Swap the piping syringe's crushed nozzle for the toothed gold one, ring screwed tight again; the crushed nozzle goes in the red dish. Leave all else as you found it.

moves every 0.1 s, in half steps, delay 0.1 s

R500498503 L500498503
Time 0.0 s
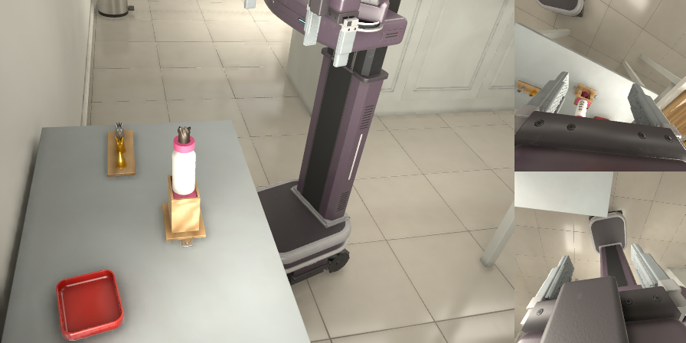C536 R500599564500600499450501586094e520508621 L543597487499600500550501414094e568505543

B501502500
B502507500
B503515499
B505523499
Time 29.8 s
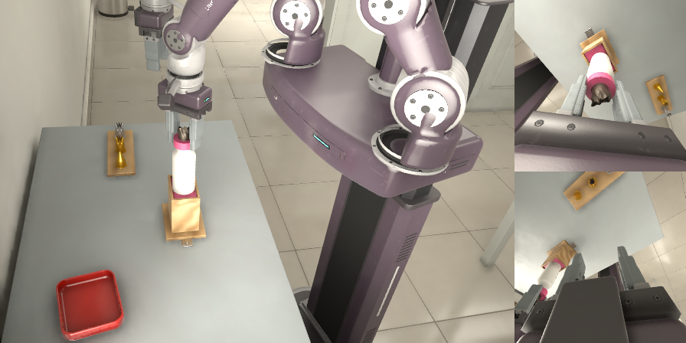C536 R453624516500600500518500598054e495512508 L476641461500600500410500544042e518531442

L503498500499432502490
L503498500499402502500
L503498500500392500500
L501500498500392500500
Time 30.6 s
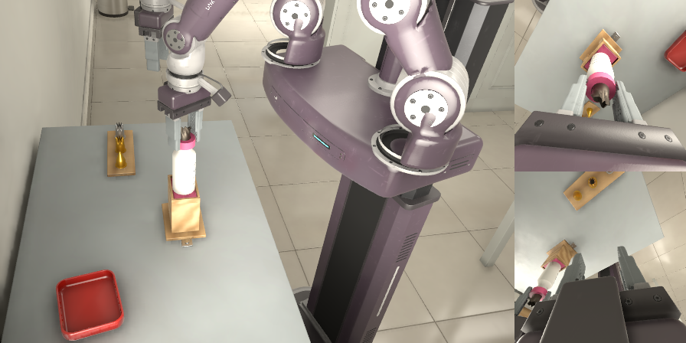C536 R453624515500600500518500598054e495512508 L476640461500600500438500422042e518531442

L504500498499392502500
L503500500500392500500
L504500498500392500500
L504500498500392500500
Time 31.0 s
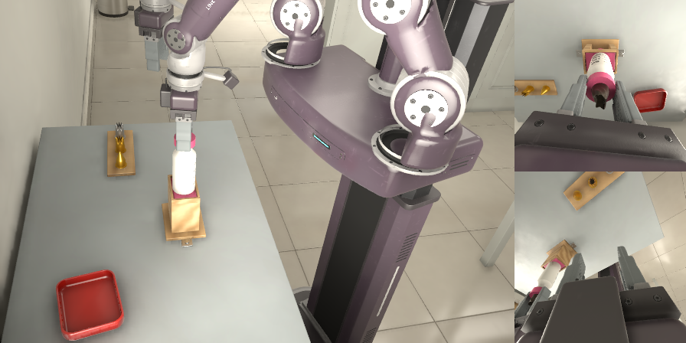C536 R453624515500600500518500598054e495512508 L476640461500600500515500401042e518531442

L504500498500392500500
L504500498500392500500
L504500498498392499500
L503500500498392499500
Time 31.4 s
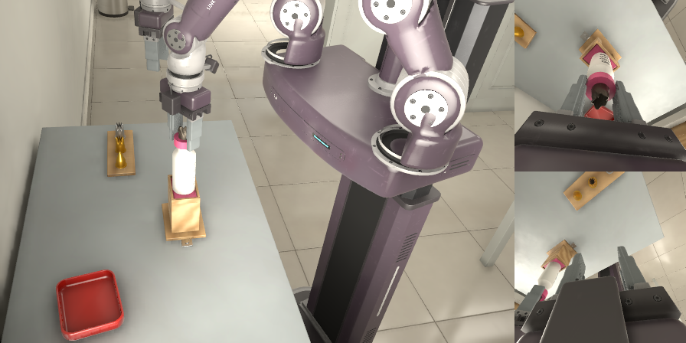C536 R453624515500600500518500598054e495512508 L476640461500600501582501443042e519531442

L504500498500392500500
L506500500499392502500
L506500500500392500500
L503500500500392500500
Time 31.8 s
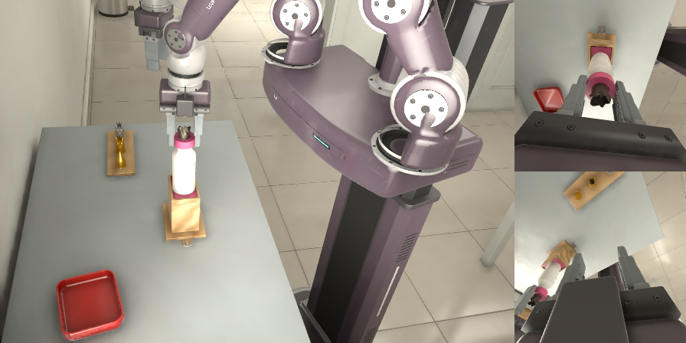C536 R453624515500600500518500598054e495512508 L476640461499600500595501531042e519531442

L503500500500392500500
L503498500500416500500
L503494500500460500500
L503492500
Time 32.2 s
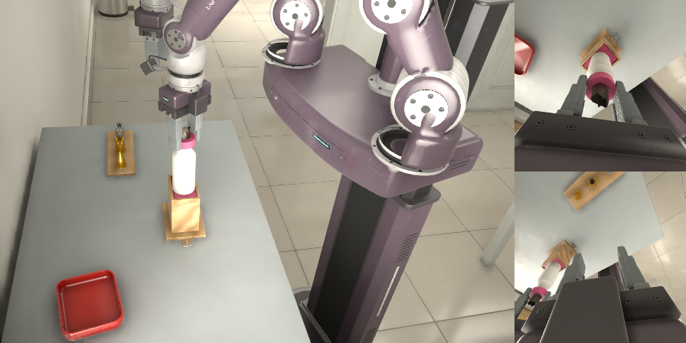C536 R453624515500600500518500598054e495512508 L476640461500600500563500578042e519531442

hold
hold
hold
L501482498
R504498495 L501462498
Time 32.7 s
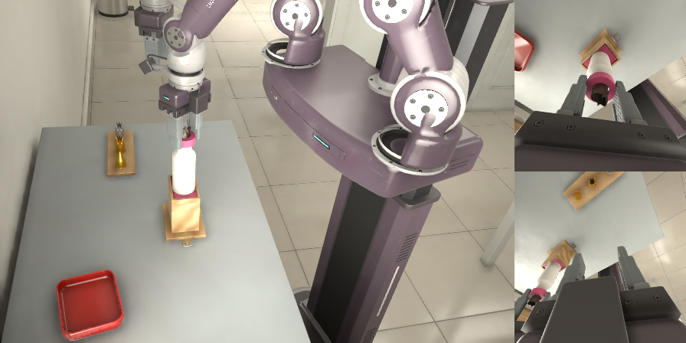C536 R453624515500600500518500598054e495512508 L476639461500600500562500578042e519530442

R510498485500494500500 L503440497500498500500
R514498470500486500500 L509430489498496499500
R521498453500478500500 L523444460498488499500
R526498438500474500500 L536466426500478500500
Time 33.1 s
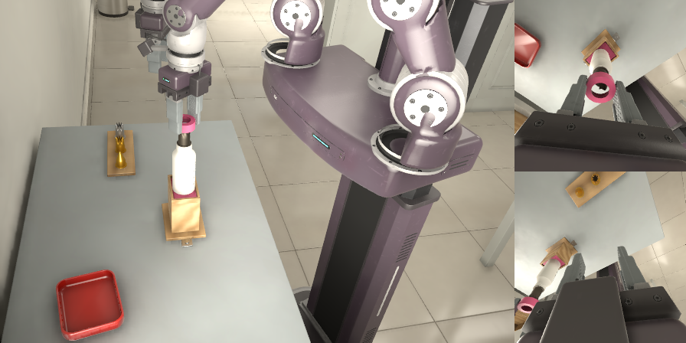C536 R455624511500600500511500599054e497511505 L477626459500600500560500580042e526521437

R532498428499470502500 L544484407500472500500
R533498423499466502500 L547496404498468499500
R533500423500466500500 L547500404498468499500
R532500425498466499500 L548502402498468499500
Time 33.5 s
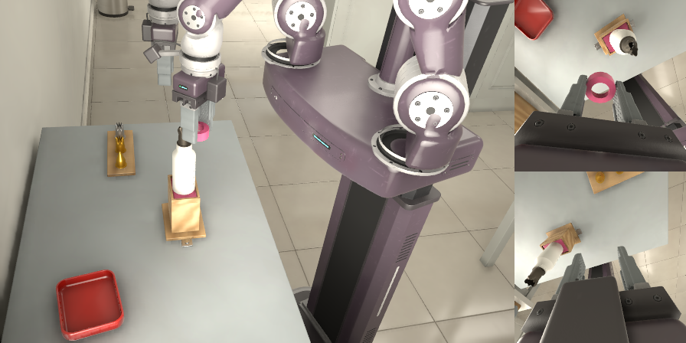C536 R461624498500600500491500600054e500510500 L485624442500600501544500590042e531516429

R530500424498466499500 L548500402498468499500
R532500422497466500500 L550500403498470499500
R533500423497466500500 L547500404497470500500
R533502423498466499500 L547502404497468500500
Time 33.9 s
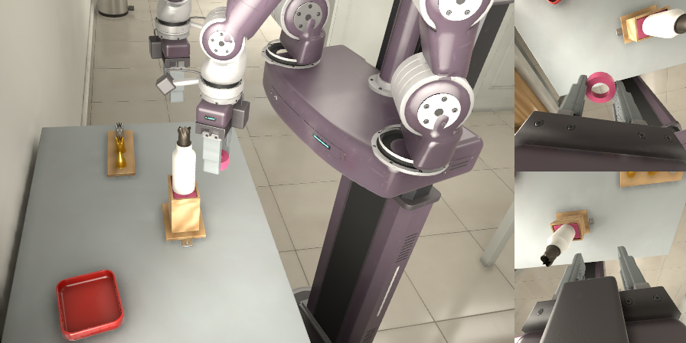C536 R469625479500600501463499593054e504509491 L496624419500600501520499598042e540511417

R529506428498468499500 L546502408498470499500
R526508435497472500500 L542500415498474499500
R521508450497478500500 L531500435498478499500
R517508464498484499500 L523500454498484499500
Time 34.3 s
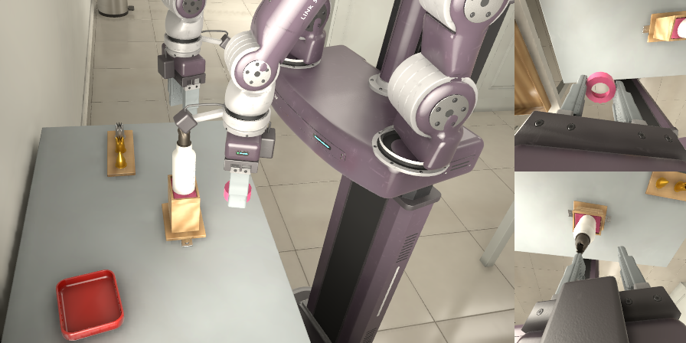C536 R475626464499600501443499582054e505510484 L505624400500600501498499600042e545510409

R508504481498492499500 L514500478
L505500494497498500500
hold
hold
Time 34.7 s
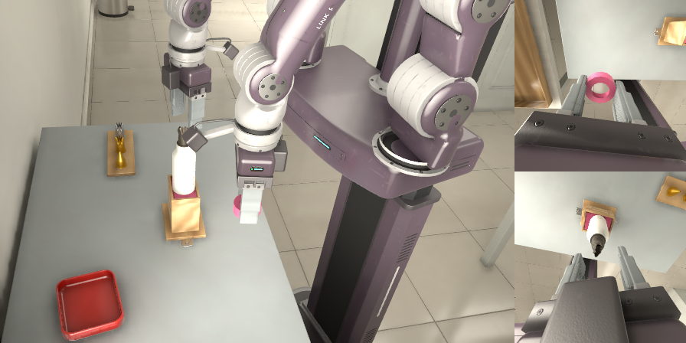C536 R476627461500600500439500579054e505511483 L507624396500600500493500600042e545510408

hold
hold
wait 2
L500500503
hold
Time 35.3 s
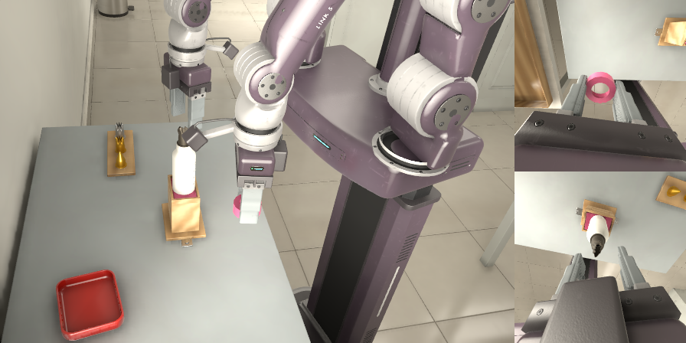C536 R476627461500600500439500579054e505511483 L507624396500600500493500600042e545510408

L502498501
hold
R501504498500498500492
R500514494
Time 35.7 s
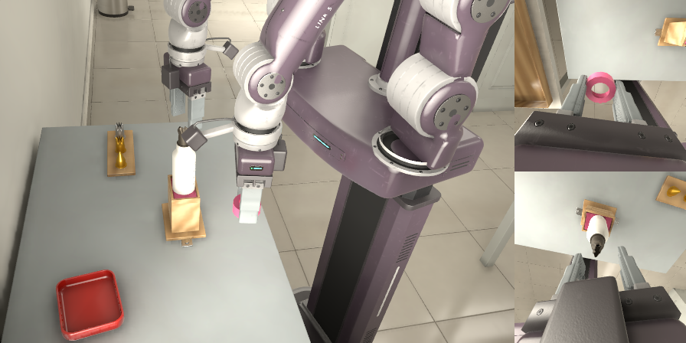C536 R476627461500600500439500579053e505511483 L507624396500600500493500600042e545510408

R499526492
R500534494
R500534497
R502526501
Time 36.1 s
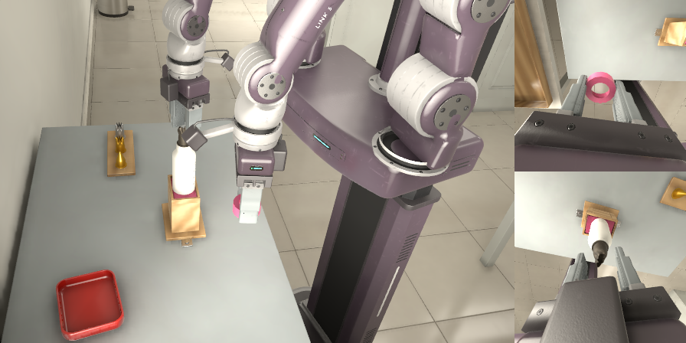C536 R476634459500600500438500579046e501514479 L507624396500600500493500600042e545510408

R502516501
hold
hold
hold
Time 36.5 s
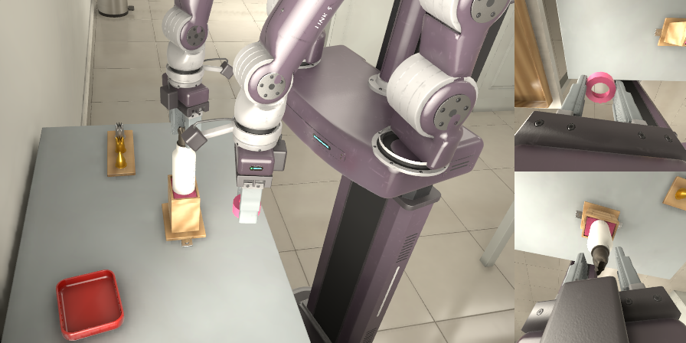C536 R476637459500600500438500579046e498517477 L507624396500600500493500600042e545510408

hold
hold
hold
R502498504
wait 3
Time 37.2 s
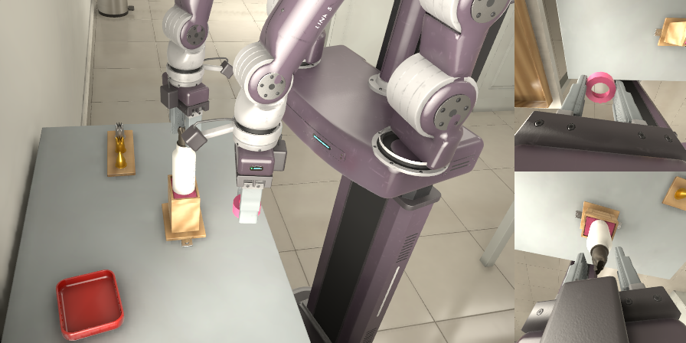C536 R476637460500600500438500579046e498516478 L507624396500600500493500600042e545510408

R503500500500500500474
hold
hold
hold
R500488500
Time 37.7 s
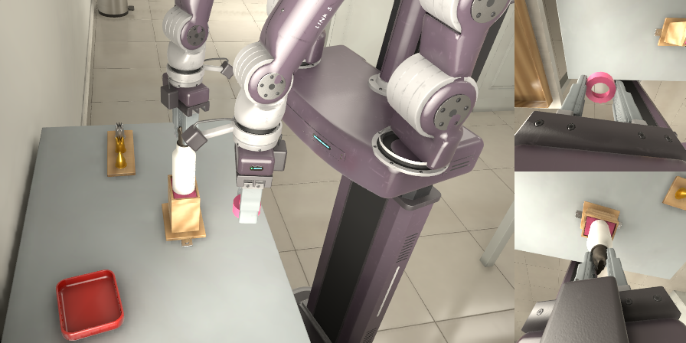C536 R476637459500600500438500579023e498517477 L507624396500600500493500600042e545510408

R500472500500500500497
R496456492500498500500
R487444476
R472452450500496500500
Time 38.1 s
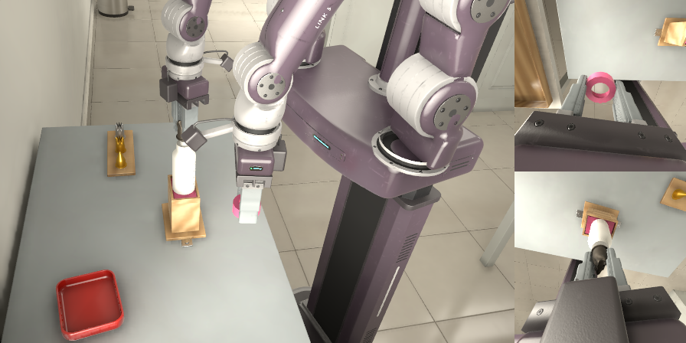C536 R475631459500600500438500578023e501514480 L507624396500600500493500600042e545510408

R458478426500492500500
R450508414500490500500
R449534415500492500500
R453556422499492502500
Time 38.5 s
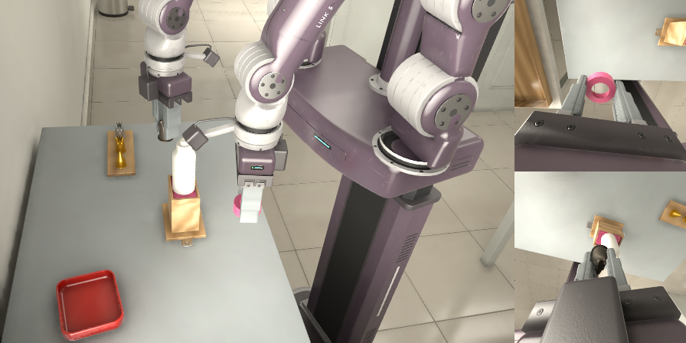C536 R467626444500600500434500575023e499515474 L507624396500600500493500600042e545510408

R458568428499492502500
R463576435499494502500
R466582440497494500500
R468586442496494502500
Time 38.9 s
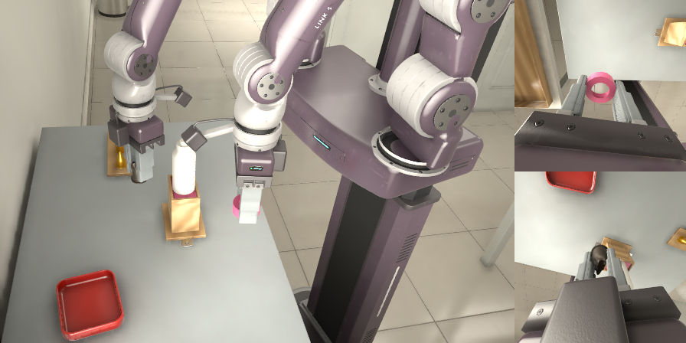C536 R458640428501600501430500572023e488530460 L507624396500600500493500600042e545510408

R467586443497494503500
R468588445499494502500
R470590446499494502500
R472588450
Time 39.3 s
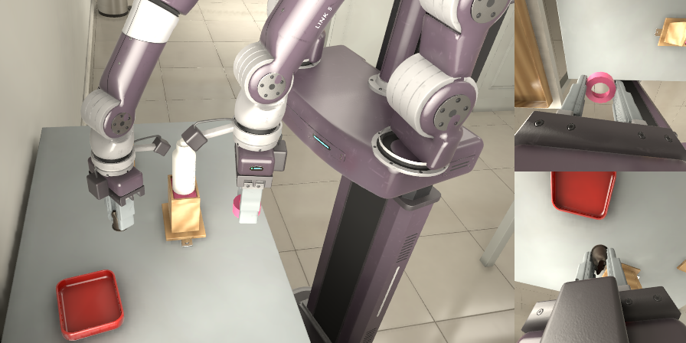C536 R450661413501600501427500568023e480556447 L507624396500600500493500600042e545510408

R472582453497496503500
R475570458496496502500
R482554469496496502500
R490534484
